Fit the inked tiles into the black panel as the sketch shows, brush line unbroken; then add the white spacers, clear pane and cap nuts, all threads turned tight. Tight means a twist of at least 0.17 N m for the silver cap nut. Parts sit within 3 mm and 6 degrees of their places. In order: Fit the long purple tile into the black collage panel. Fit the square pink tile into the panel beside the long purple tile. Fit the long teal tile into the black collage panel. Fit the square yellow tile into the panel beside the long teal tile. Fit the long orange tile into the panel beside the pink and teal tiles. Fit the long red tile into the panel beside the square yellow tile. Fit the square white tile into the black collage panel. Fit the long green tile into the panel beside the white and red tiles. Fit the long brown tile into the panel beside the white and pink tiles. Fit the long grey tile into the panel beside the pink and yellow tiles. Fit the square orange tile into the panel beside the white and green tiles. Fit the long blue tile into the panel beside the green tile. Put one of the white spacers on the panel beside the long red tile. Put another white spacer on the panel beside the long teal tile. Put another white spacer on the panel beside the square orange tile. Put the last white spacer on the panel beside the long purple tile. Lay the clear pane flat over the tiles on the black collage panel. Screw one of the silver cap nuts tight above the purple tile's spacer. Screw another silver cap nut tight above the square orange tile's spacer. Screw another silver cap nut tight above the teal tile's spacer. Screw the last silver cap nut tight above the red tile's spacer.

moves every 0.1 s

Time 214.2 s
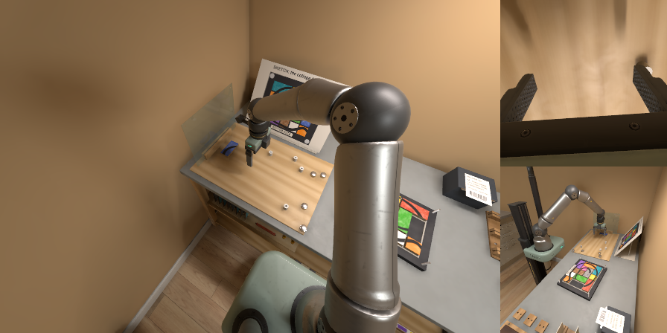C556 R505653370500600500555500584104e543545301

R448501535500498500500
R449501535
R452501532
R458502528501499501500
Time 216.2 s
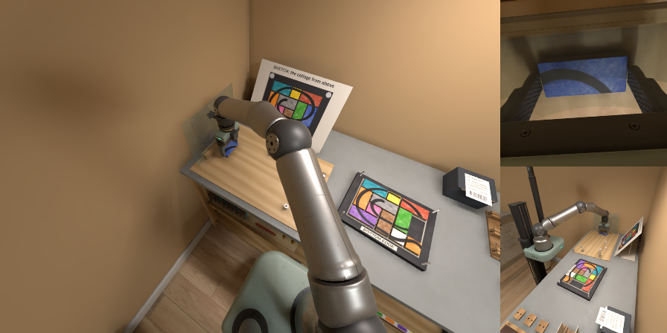C556 R476666390500600500553500585090e521576318

hold
hold
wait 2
R500492500
R501482499
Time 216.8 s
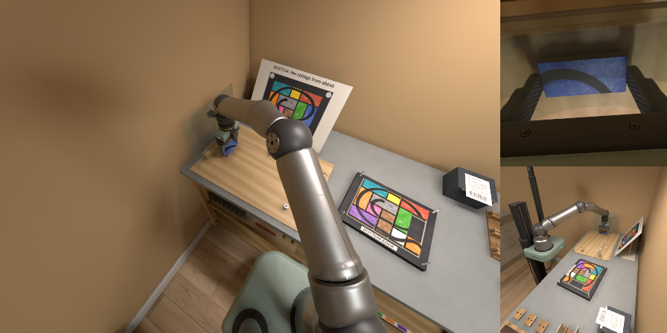C556 R476663390500600500553500585089e521575317

R507473496500504500500
R515470492500509500500
R529478484500517500500
R542490476499524500500
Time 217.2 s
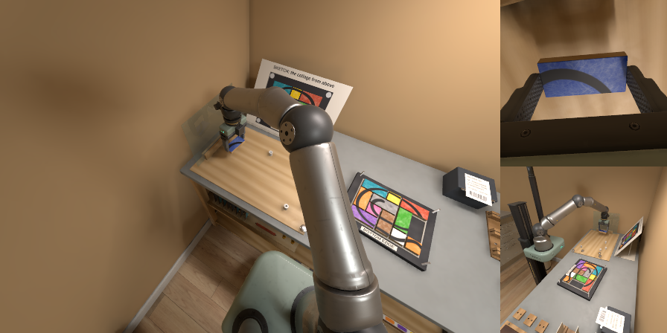C556 R486653384500600501568500573089e527563313

R551497472499528500500
R554499471500529499500
R555500470500529499500
R555500470499529500500
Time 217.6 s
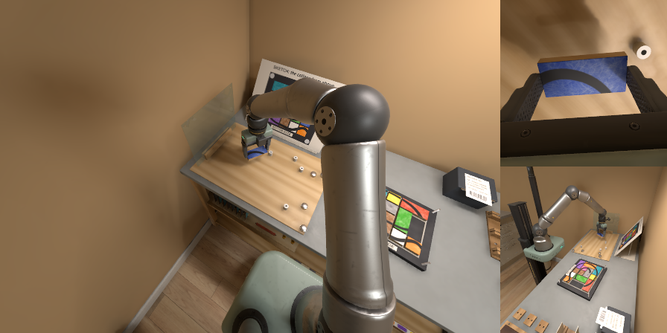C556 R509653371500600501593500536089e537546302

R554500470499529500500
R554499470499529500500
R554499470500529500500
R555500470500529500500
